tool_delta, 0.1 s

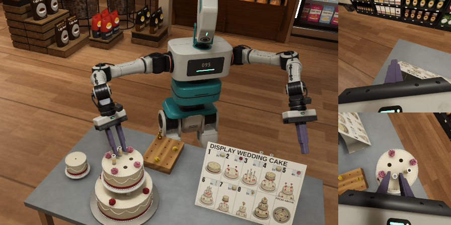R -170 903 965, 27 90 -33, -78 0 -63, 30. L 586 848 937, 13 71 -69, -98 -3 -21, 0. Base. Camera 1979, 2 59 81, 100 -4 0

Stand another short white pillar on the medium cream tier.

R505500489500500500500 L500500500 B500500500
